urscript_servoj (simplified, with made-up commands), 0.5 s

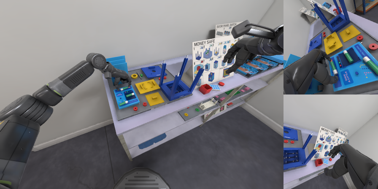R joints 134 70 -95 119 65 -87 65, 503 -349 271, 25 -9 -97, 91 -33 26, 44, tips 15 17 124, 23 76 125, 6 77 125, -10 40 66, -22 39 60. L joints 83 33 -65 77 86 -69 -22, 611 113 56, -1 1 -100, -49 87 1, 39, tips 15 -10 125, 15 -84 126, 6 -44 74, -10 -40 64, -22 -39 59. Torso joints 188. Base. Head 0 38. Camera 157 -1 470, 68 0 -73, 0 -100 0
right: servoj([2.3346, 1.2239, -1.6656, 2.0733, 1.1420, -1.5250, 1.1359])
right: rq_move(137)
right: set_thumb([0.015, 0.017, 0.124])
right: set_index([0.023, 0.076, 0.125])
right: set_middle([0.006, 0.077, 0.125])
right: set_ring([-0.010, 0.040, 0.066])
right: set_little([-0.022, 0.039, 0.060])
left: servoj([1.4564, 0.5696, -1.1319, 1.3442, 1.5089, -1.2007, -0.3793])
left: rq_move(152)
left: set_thumb([0.015, -0.010, 0.125])
left: set_index([0.015, -0.084, 0.126])
left: set_middle([0.006, -0.044, 0.074])
left: set_ring([-0.010, -0.040, 0.064])
left: set_little([-0.022, -0.039, 0.059])
set_torso([0.188])
set_base([0.000, 0.000, 0.0000])
set_head([-0.0013, 0.6628])

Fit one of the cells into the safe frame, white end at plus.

right: set_middle([0.006, 0.076, 0.125])
right: set_little([-0.021, 0.039, 0.060])
left: servoj([1.5259, 0.5573, -1.1025, 1.3329, 1.5326, -1.2768, -0.3568])
left: rq_move(153)
left: set_index([0.015, -0.084, 0.125])
left: set_ring([-0.010, -0.040, 0.066])
left: set_little([-0.021, -0.039, 0.060])
set_base([0.000, 0.000, 0.0001])
